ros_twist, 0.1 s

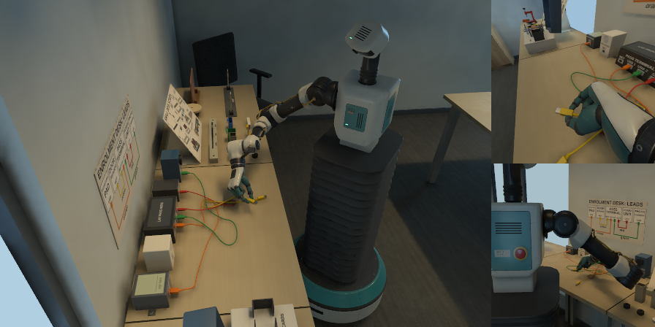R 437 -276 62, -2 63 -78, 100 -2 -4, 4, tips 16 34 123, 16 60 125, 7 45 64, -10 43 56, -22 41 52. Base. Camera 1369 388 1048, -66 -48 -58, -58 82 -1

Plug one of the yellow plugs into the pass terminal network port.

twist: {linear: {x: 0.021, y: 0.006, z: 0.010}, angular: {x: 0.01, y: 0.00, z: -0.67}}
gripper: {position: 0.000}
thumb: {thumb_x: 0.000, thumb_y: 0.000, thumb_z: 0.000}
index: {index_x: 0.000, index_y: 0.000, index_z: 0.000}
middle: {middle_x: 0.000, middle_y: 0.000, middle_z: 0.000}
ring: {ring_x: 0.000, ring_y: 0.000, ring_z: 0.000}
little: {little_x: 0.000, little_y: 0.000, little_z: 0.000}
cmd_vel: {linear: {x: 0.000, y: 0.000}, angular: {z: 0.00}}
